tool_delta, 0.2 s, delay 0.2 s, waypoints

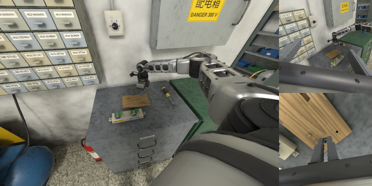R 21 438 514, 0 100 1, 32 -1 95, 9. L -379 -11 -6, 50 7 86, 79 37 -49, 110. Base. Head -37 40. Camera 501, 0 64 77, 100 0 0

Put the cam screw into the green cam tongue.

R506456490501500421491 L500499501 B500500500
